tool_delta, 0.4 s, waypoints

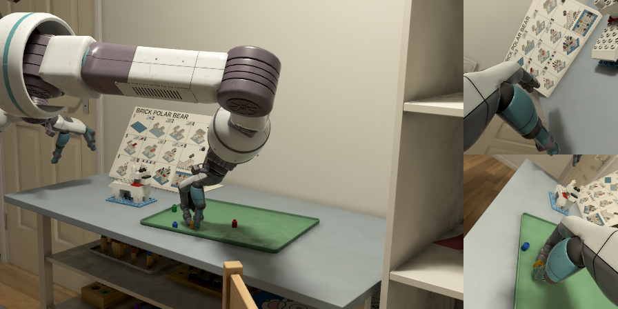R -99 538 1662, 0 100 0, -63 0 77, 2, tips 21 41 154, 24 74 156, 9 54 93. L -540 426 2050, -11 88 47, -75 24 -62, 119, tips 22 14 152, 30 -130 154, 6 -130 154. Camera 567, 1 20 98, 100 -3 0

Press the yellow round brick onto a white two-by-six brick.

R500500500500500500498t502513495i502488495m500499495 L500500500
